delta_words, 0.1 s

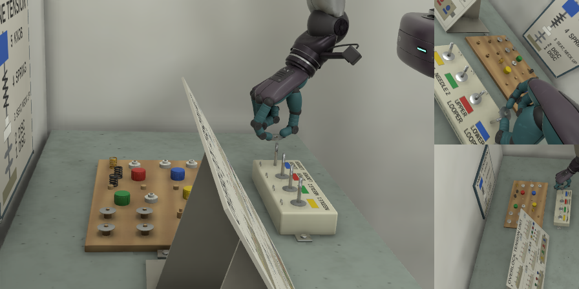R 124 345 1123, 0 100 0, -85 0 -53, 10, tips 18 29 106, 18 63 109, 6 45 63, -10 43 56, -22 42 51. Base. Camera 423, 2 30 95, 100 -5 0

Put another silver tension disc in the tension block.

R right 3 down 4 away 5 tipaway 0 close 10t500503499i501494497m500499501r500499501l500500500 B500500500
